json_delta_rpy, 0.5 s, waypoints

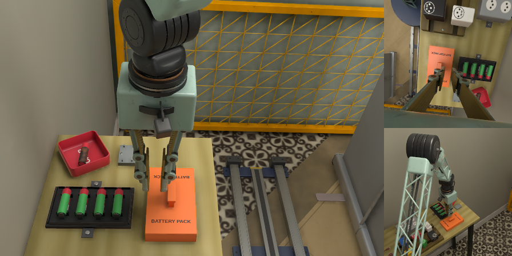R 485 -555 96, 2 0 -100, 100 1 2, 22. Camera 463 -42 711, -6 -73 -68, -100 2 6

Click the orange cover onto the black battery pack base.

{"arm": {"position": {"x": -32.4, "y": -0.8, "z": -8.3}, "rotation": {"roll": 0.2, "pitch": 0.9, "yaw": 0.0}}}
